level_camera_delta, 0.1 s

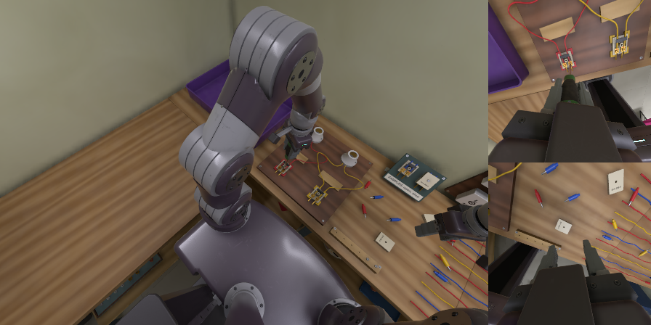R 518 577 94, 1 100 0, 99 -1 -17, 52. L 159 589 368, 0 100 0, 30 0 -95, 30. Base. Camera 749, 0 88 48, 100 0 0

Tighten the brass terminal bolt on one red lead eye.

R500500500 L500502500500559500490 B500500500
